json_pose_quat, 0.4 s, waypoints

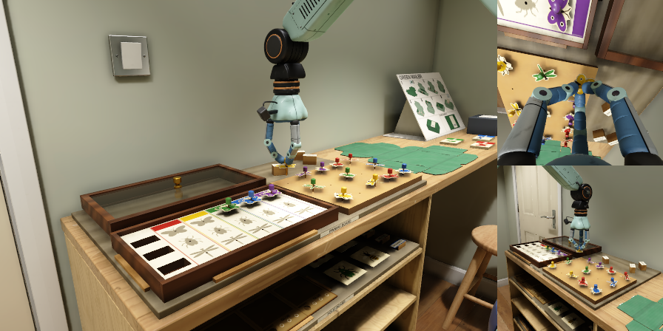R 504 -14 92, -1 0 -100, 94 -33 -1, 5, tips 0 -11 146, 10 6 146, -8 4 146. Base. Camera -35 561 291, 74 -62 -27, -65 -76 -3
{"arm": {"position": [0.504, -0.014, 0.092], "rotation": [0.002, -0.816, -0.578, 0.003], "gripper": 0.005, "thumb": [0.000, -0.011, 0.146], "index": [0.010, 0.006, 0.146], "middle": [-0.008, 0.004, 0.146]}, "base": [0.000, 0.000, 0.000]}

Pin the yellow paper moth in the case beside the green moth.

{"arm": {"position": [0.477, 0.144, 0.113], "rotation": [0.002, -0.705, -0.709, 0.001], "gripper": 0.000, "thumb": [0.000, 0.002, 0.139], "index": [-0.007, -0.004, 0.135], "middle": [0.009, -0.006, 0.134]}}
